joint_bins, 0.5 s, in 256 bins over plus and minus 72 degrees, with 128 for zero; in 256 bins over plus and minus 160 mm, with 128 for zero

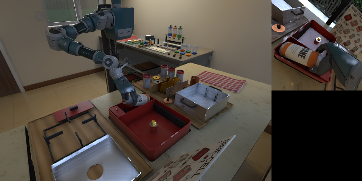R joints 53 73 -76 104 52 -42 49, 523 -312 842, -3 10 -99, 100 -3 -3, 58, tips 16 9 124, 23 82 126, 6 82 125, -10 43 56, -22 42 51. Torso joints 710. Base. Camera 1025 -724 1277, -64 58 -50, 68 73 -2

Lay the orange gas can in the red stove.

125 126 127 125 124 132 130 115 124 107 142 129 140 132 128 139 132 128 128 128 128 128 128 128 128 128 128
